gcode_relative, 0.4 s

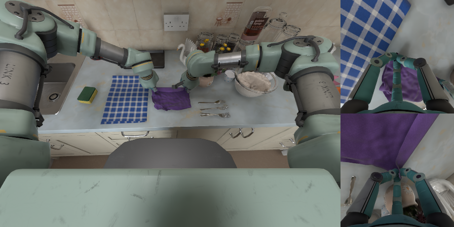R 569 -94 950, 35 4 -94, 94 -1 35, 0, tips 0 -3 146, 6 8 148, -6 3 149. L 571 97 950, 34 -4 -94, 85 -42 32, 0, tips 0 6 146, 10 -2 148, -4 -3 146. Base. Head 0 60. Camera 95 0 1485, 50 0 -87, 0 -100 0

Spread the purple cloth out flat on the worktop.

T1 G91 G1 X-8.8 Y4.6 Z44.8 A-0.4 B0.1 C0.0 S56.3
T2 G91 G1 X-8.6 Y5.4 Z44.8 A-0.6 B-0.1 C-0.1 S50.5
